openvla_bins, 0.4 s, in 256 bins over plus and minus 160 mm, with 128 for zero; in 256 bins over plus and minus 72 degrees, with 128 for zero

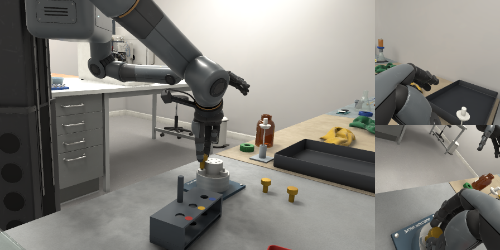R 35 72 802, -3 98 21, 15 -20 97, 17, tips 18 31 123, 25 64 124, 6 65 124, -13 41 57. L 157 -115 1131, 43 77 -47, -90 35 -25, 96, tips 17 13 122, 29 -106 123, 6 -107 125, -18 -107 121. Base. Camera 337, 4 -98 -21

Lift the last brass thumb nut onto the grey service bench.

129 128 127 130 53 112 3 128 134 126 128 125 127 128 124 127 128 129 128 128 128 128 128 128 128 255 128 128 128 128 128 128 128 128 128 128 128 128 128 128 128
